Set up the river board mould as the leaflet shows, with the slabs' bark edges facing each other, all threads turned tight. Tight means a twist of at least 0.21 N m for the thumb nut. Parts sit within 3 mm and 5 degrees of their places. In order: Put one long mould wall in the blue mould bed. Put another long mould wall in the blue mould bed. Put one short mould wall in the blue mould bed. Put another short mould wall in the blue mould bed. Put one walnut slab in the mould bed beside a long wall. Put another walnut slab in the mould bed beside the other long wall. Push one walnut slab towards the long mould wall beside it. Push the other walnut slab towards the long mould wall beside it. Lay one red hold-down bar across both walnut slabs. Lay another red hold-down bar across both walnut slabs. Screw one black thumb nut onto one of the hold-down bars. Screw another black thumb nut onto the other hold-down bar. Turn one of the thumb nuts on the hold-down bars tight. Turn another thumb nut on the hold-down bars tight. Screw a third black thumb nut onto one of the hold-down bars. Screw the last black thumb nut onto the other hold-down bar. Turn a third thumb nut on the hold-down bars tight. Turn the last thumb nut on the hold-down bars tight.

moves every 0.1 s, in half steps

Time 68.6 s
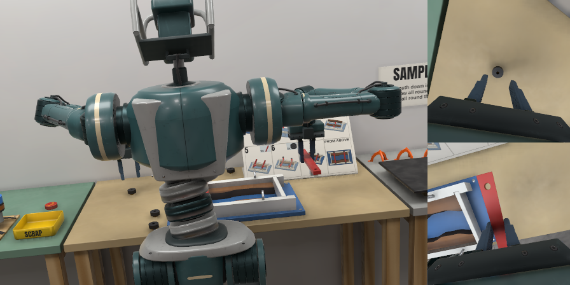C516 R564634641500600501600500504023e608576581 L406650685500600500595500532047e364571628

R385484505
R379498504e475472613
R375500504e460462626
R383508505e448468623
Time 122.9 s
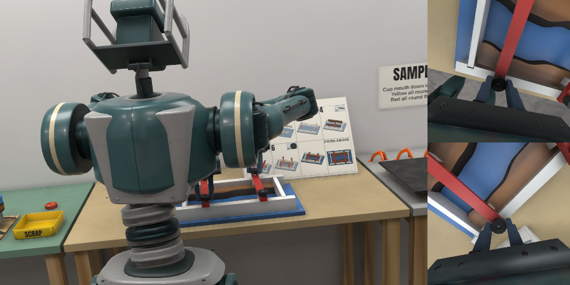C516 R521647662500600500420500560031e555576597 L479647609501600501600499503030e408572623

R500504500500616500500 L498504500500614502500
R500504500500614500500 L498504500502612502500e502496500
R500504500500616500500 L498504502500614500500
R500504500500614500500 L498504502500614502500
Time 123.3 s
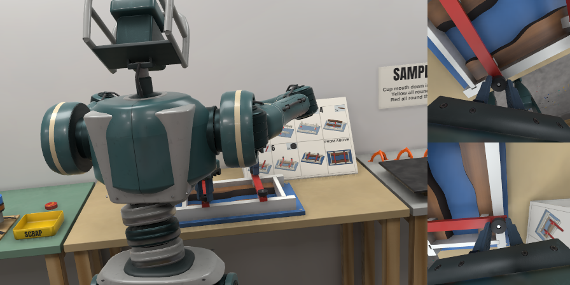C516 R521647662500600500490500600031e554575597 L479647609501600501571500429030e408571623

R500504500500616500500 L498504502502614502500
R500504502500616500500e498494502 L498504502500614502500
R500504502500616500500 L498504502500614502500
R500504502500614500500 L498504502502612500500e500494500
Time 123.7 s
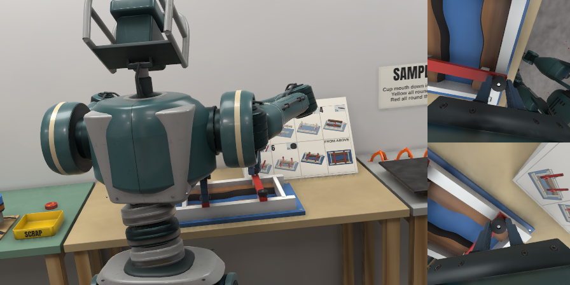C516 R521647662500600500567500574031e554574598 L479647609501600501496501400030e408571623

R500504502500616500500 L498504502502614500500
R500504502500616500500 L498504502502616502500
R500504502500616500500 L498504502502614502500
R500504502500618500500 L498504502502614500500
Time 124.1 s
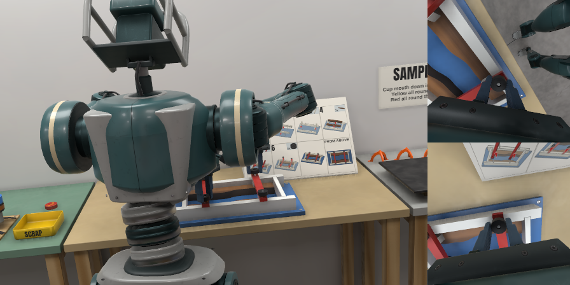C516 R521647662500600500600500501031e554573598 L479647609500600501425501434030e409571622

R500502502500618500500 L498504502500614500500
R500502502500616500500e496490500 L498504502500614500500
R500502502500616500500 L498504502500614500500e500496500
R500502502500614500500 L498502502500614500500
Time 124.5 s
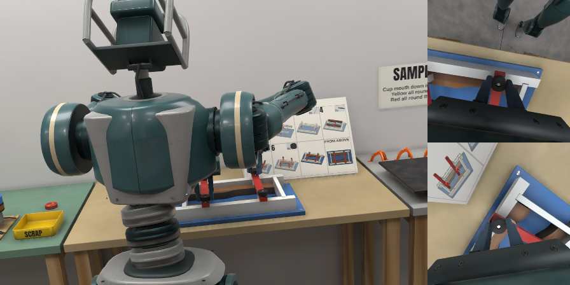C516 R521647662500600499568500426031e553571598 L479647609501600501400500509030e409571622

R500502502502616500500 L498502502500616500500
R500502502500614500500 L498502502500614502500
R500502502500614500500 L498502502500612502500
R500502502500616500500 L498502502500614500500
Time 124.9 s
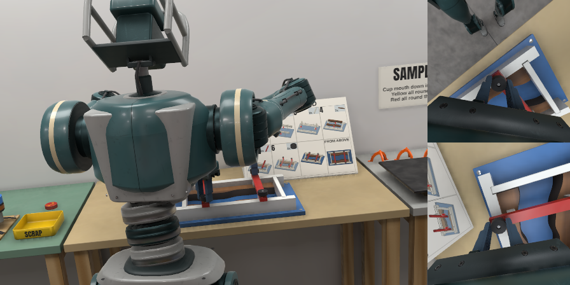C516 R521647662500600500491500400031e553570598 L479647609500600501440500580030e409570623

R500502502500616500500 L498502502500612500500
R500502502500608500500 L498502502502606502500
R500502502500568500500 L498502502502568500500
R500502502500526500500
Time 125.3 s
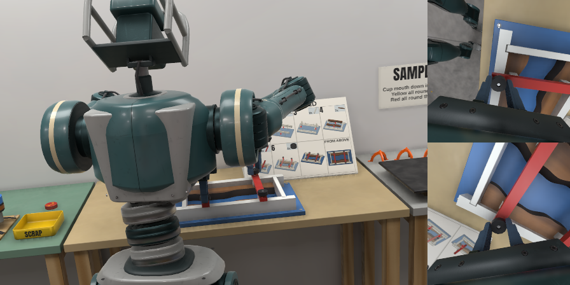C516 R521647662500600500428499430031e552569599 L479647609501600501504499600030e408571623

hold
hold
R500502502500498500510 L498502502500500502510
R500502502500498500506 L498502502500500502507
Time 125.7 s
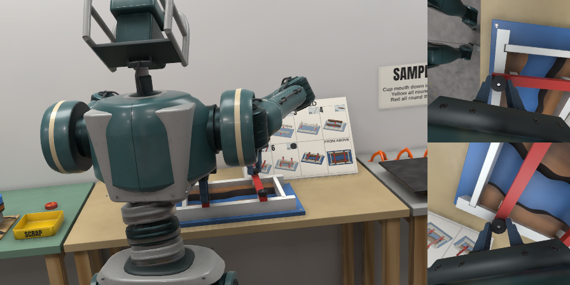C516 R521647662500600500427500432034e552569599 L479647609500600501507499600030e409571623

hold
hold
R500498500500494500500 L502500498502492500500
R500500500500458500500 L502500500502456498500
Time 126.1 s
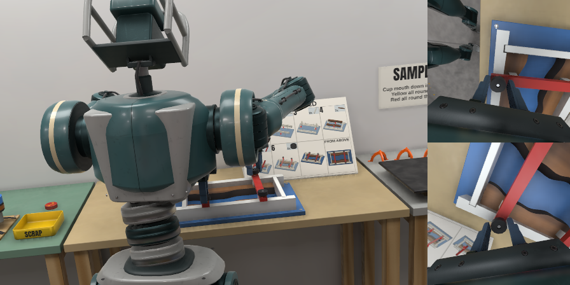C516 R521648662500600500428499431037e552569599 L479648610500600501504499600037e409571623

R500500500500416500500 L500500500500416498500
R502500500500396500500 L500500500500396500500
R502500500502392500500 L500500500500392500500
R500502498500394500500 L500500500500394500500
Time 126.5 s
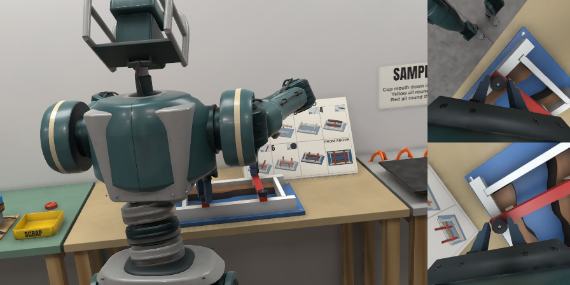C516 R521647662500600500488500401037e553570598 L479648610500600502440499580037e409571623

R498502498500392500500 L500500500500394498500
R498500500500392500500 L500500500500392498500
R500500500500392500500 L500500500500390500500
R500500500500392500500 L500500500500390500500
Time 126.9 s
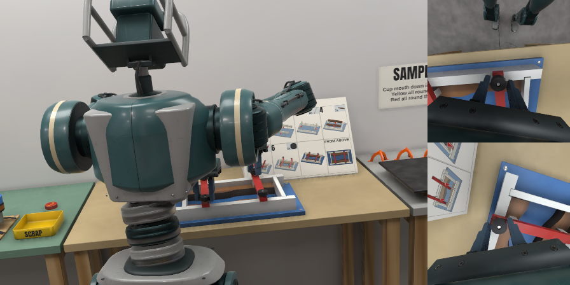C516 R521648662500600500561500421037e554572598 L479648610500600502401500515037e408572623

R502500500500392500500e500500500 L500500500500392498500
R500500500500392500500 L500500500500392498500
R500500500502392500500 L500500500500394500500
R500502500500392500500 L500502500500392500500e500500500
